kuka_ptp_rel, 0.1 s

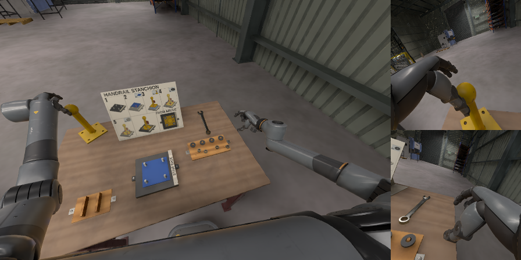R joints 6 68 -36 94 -12 -5 103, 606 -335 970, 38 37 -85, 92 -10 37, 46, tips 17 4 123, 27 90 124, 6 44 75, -13 40 67. L joints 34 37 11 60 21 -40 27, 740 586 1092, 50 -4 -86, -72 -57 -39, 87, tips 17 6 123, 28 -97 125, 6 -97 125, -13 -40 67. Torso joints 774. Base. Camera 125 -11 1524, 64 -9 -77, -14 -99 0

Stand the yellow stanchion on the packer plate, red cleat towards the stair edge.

R: PTP_REL {A1 -0.19, A2 0.02, A3 0.18, A4 0.10, A5 -0.05, A6 0.02, A7 0.00}
R: GRIP(46.3)
L: PTP_REL {A1 1.11, A2 -0.63, A3 -0.61, A4 -3.22, A5 -0.28, A6 2.43, A7 -0.26}
L: GRIP(82.5)
L: SET_index({index_x -0.1, index_y 1.5, index_z -0.1})
L: SET_middle({middle_x 0.0, middle_y 2.1, middle_z 0.0})
